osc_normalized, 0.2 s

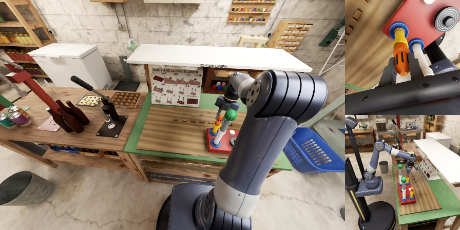R 484 -60 203, -22 13 -97, -50 -86 0, 25. Base. Camera 20 162 703, 68 8 -73, 11 -99 0

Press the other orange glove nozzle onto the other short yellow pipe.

[0.000, 0.002, -0.038, 0.000, 0.000, 0.000, 0.99, 0.000, 0.000, 0.000]
